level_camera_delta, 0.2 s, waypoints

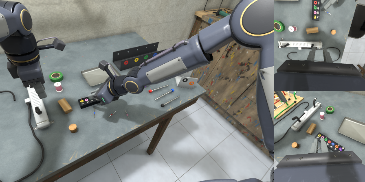R -113 462 400, -69 68 24, 33 0 94, 10. L -255 383 330, 0 100 -1, 51 -1 -86, 26. Camera 554, 10 72 69, 99 -14 0

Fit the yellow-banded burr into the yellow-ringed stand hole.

R524467492500500500500 L500500500
